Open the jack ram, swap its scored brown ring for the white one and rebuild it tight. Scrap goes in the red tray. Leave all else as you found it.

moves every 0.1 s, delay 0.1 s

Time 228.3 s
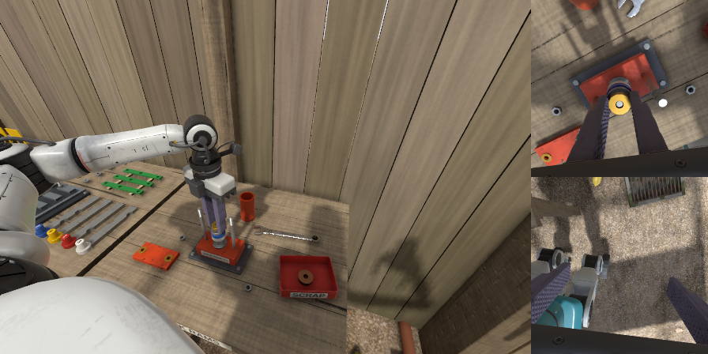C534 R589549229500600500577500437128e615515167 L467608351500600500580500440028e399546319

L500500499500500500510
L500500499500500500509
hold
hold
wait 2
L500499501
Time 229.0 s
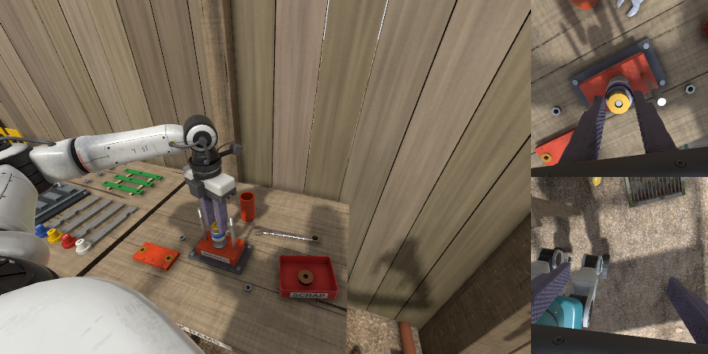C534 R589549229500600500577500437128e615515167 L467608351500600500580500440038e399546319

L500497501
L500489500e499495501
L500477500
L500465500500500500536
L500458500
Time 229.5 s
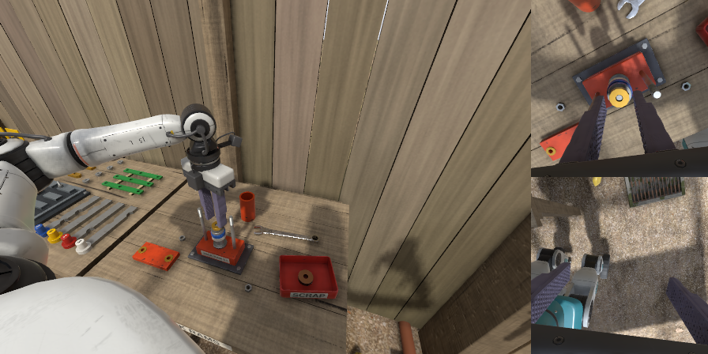C534 R589549229500600500577500437128e615515167 L467596351500600500580500440037e399544320

L502460504500495500500
L505469509500487500500
L509486518499474500500
L513505528499460501500
L516517534500451501500
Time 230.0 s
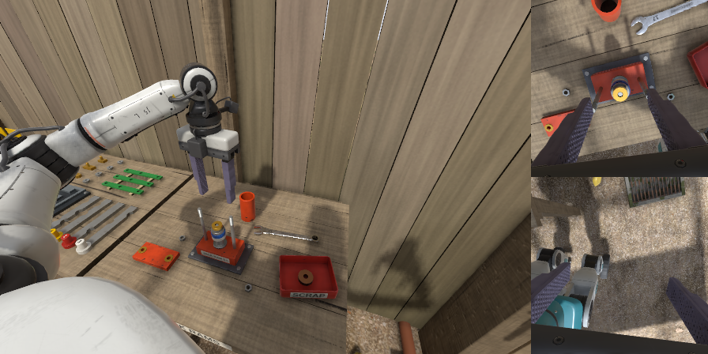C534 R589549229500600500577500437128e615515167 L470587359500600499597500475073e408546327

L517522536501447500500
L517523537501446500500
L517523537501446500500
L517523537501447501500
L516523536501449500500
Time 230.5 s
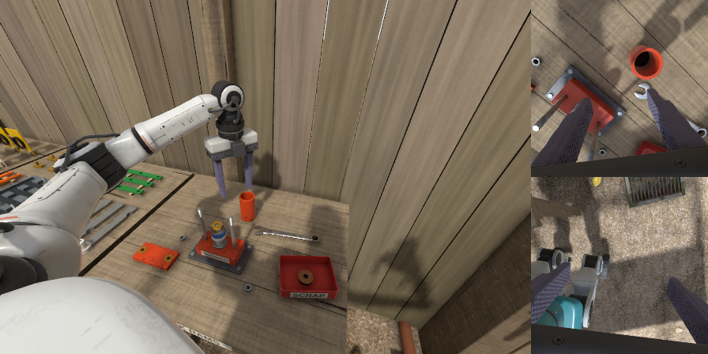C534 R589549229500600500577500437128e615515167 L480599379499600499571501570073e424552334

L513521529502458500500
L508518519502472500500
L504512511502485500500
L502506505
L500502501501499500500
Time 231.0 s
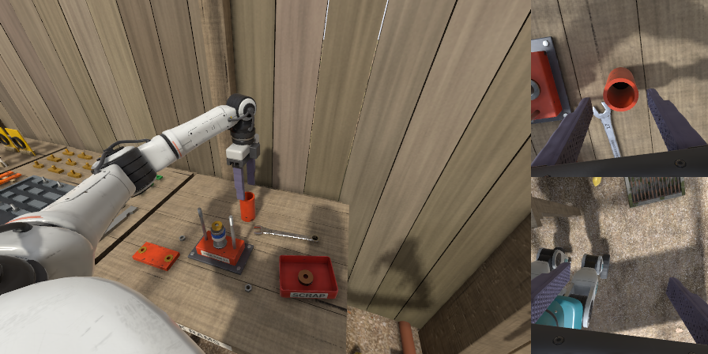C534 R589549229500600500577500437128e615515167 L484606388500600500531500595073e433555336

L500501500
hold
hold
L500505501
L500510501
L500518500
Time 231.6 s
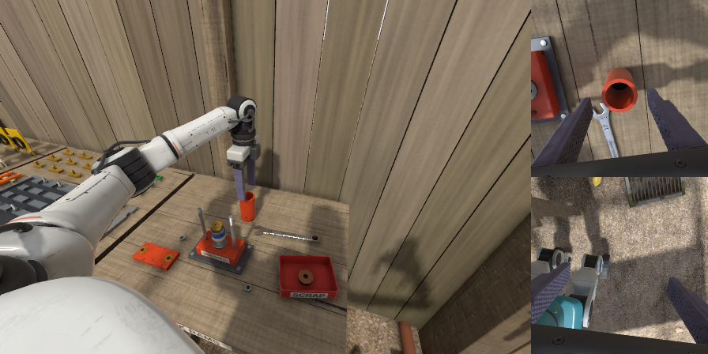C534 R589549229500600500577500437128e615515167 L484608388500600500531500595073e432556335

L500524500
L500519500
L500510500500500500460
L500504500500501500460
L500501500500501500460
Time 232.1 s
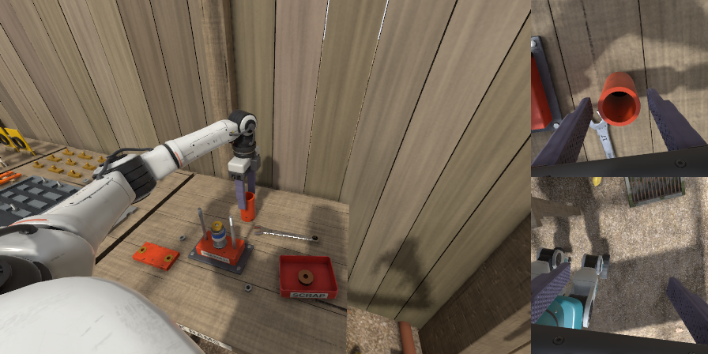C534 R589549229500600500577500437128e615515167 L484617388499600500531500595073e432559335

hold
L500499500500500500460
L500499500500500500490
L500499500500500500490
L500499500500500500490
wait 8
L500498500
L500496500
L500490499
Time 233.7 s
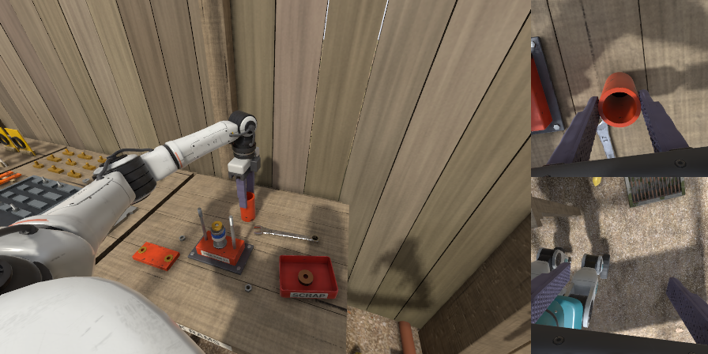C534 R589549229500600500577500437128e615515167 L484617388499600500532500595052e432559334

L499482497
L496472492
L493463485
L489459475
L484458466e470484492
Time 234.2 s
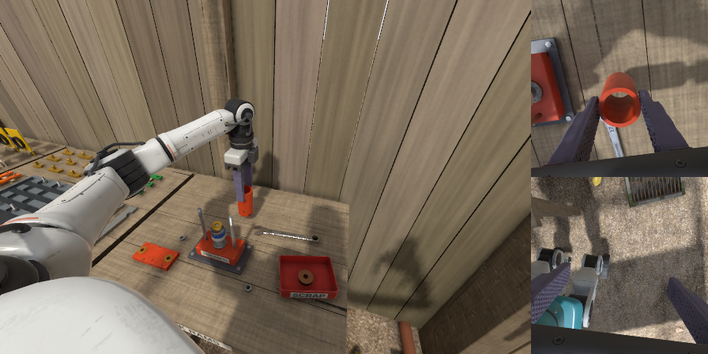C534 R589549229500600500577500437128e615515167 L481604383500600501532500595052e426554334

L481459460e467479490
L480462457e468480488
L480469456
L481476458
L484487466
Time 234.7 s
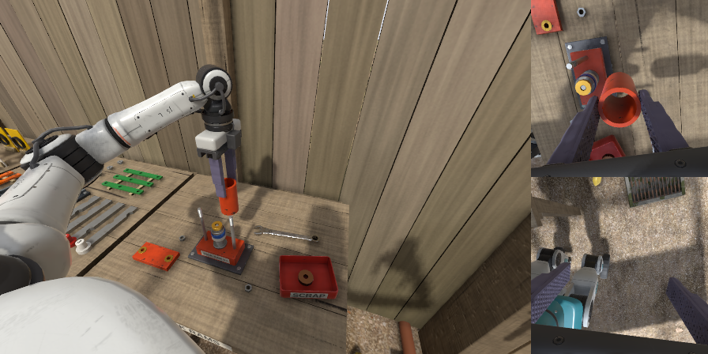C534 R589549229500600500577500437128e615515167 L471585361499600501532499595052e408545326

L488497475
L494503485
L498504493
L500502498499500499500
hold
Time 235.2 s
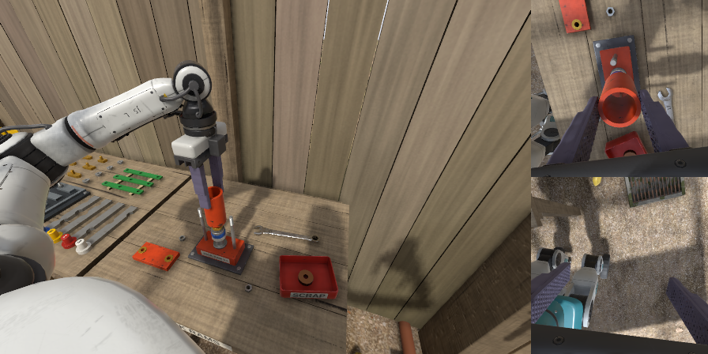C534 R589549229500600500577500437128e615515167 L467585351500600500532500595052e402543322

hold
hold
L500499499
L499500499
L499501499
L500502499
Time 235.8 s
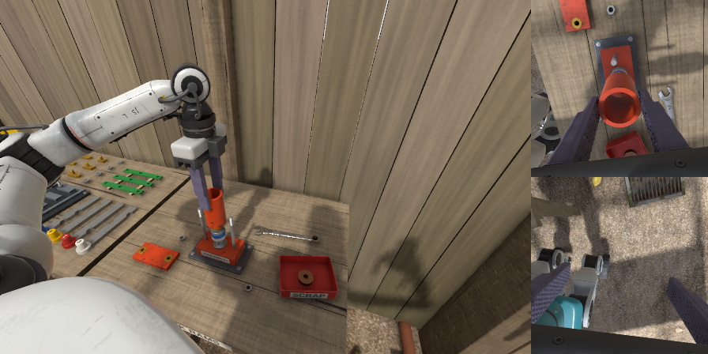C534 R589549229500600500577500437128e615515167 L466585351500600500532500595052e402543322

L500504500
L500504500
L500503499
L500503499
L500504500
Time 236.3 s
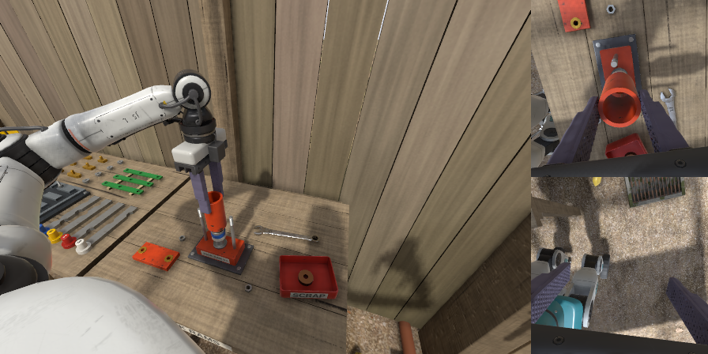C534 R589549229500600500577500437128e615515167 L466588351500600500532500595052e401543321

L499504500
L499504499
L500503499
L501503500
L500503500
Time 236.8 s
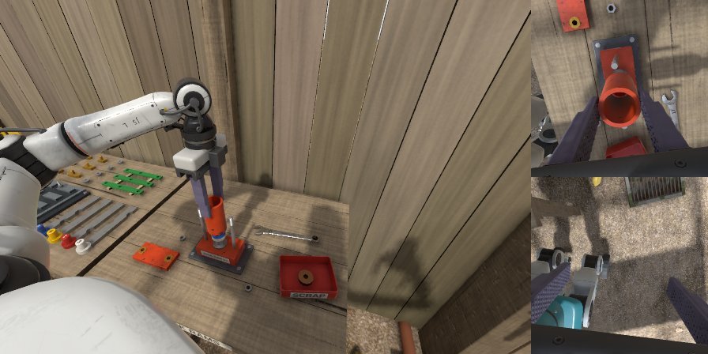C534 R589549229500600500577500437128e615515167 L466592351500600500532500595052e400543320

L500504500
L500504500
L500503500
L500503499
L500503499
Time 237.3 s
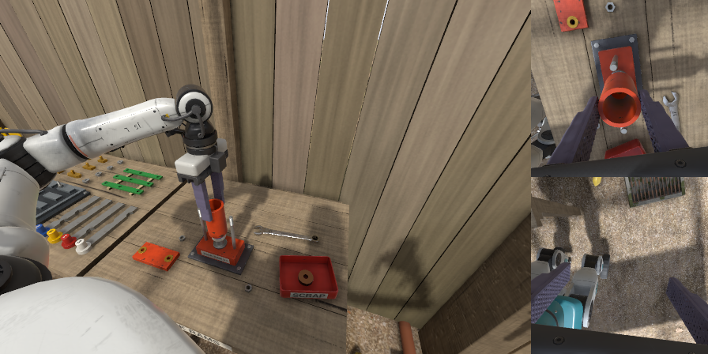C534 R589549229500600500577500437128e615515167 L466595351500600500532500595052e400543320

L500504500
L500504500
L500503499
L500503499
L500503500
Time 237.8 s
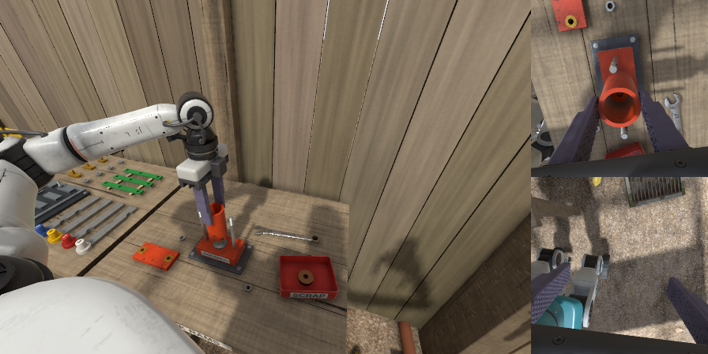C534 R589549229500600500577500437128e615515167 L466598351500600500532500595052e399543320

L500503500
L500504500
L500504500
L500503500
L500503499
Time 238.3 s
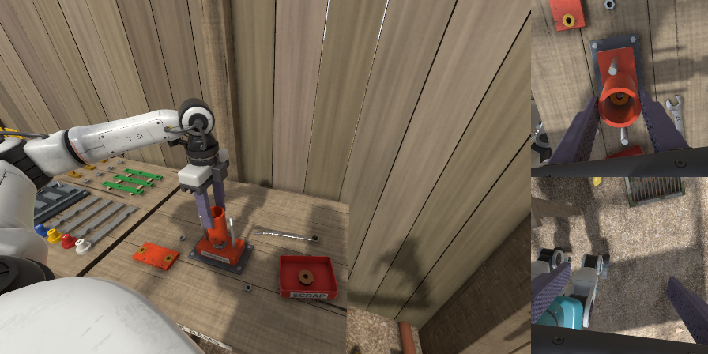C534 R589549229500600500577500437128e615515167 L466601351500600500532500595052e399544319

L500504499
L500504500
L500503500
L500503500
L500503499
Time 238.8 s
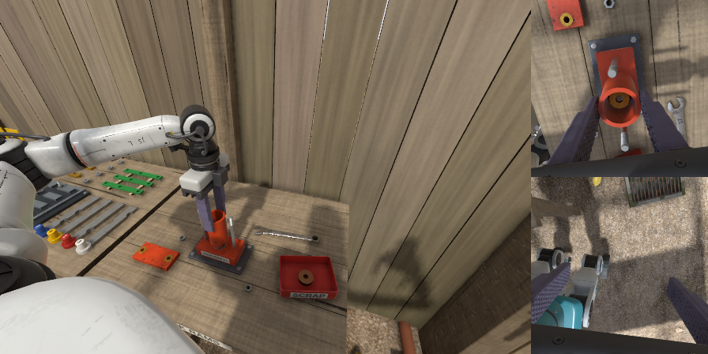C534 R589549229500600500577500437128e615515167 L466604351500600500532500595052e399544319

L500504500
L500504500
L500504500500499500520
hold
hold
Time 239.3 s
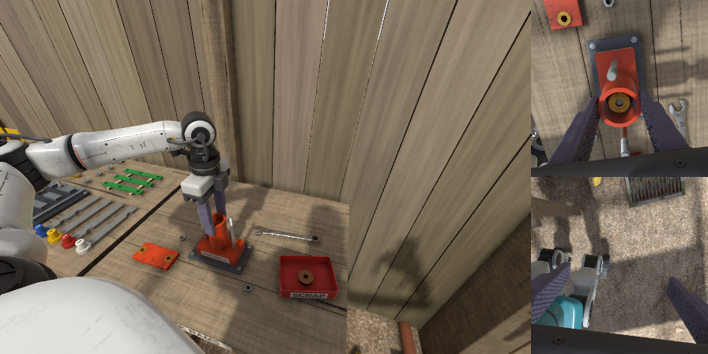C534 R589549229500600500577500437128e615515167 L466607351500600500531500595052e398544319

hold
hold
hold
hold
hold
hold
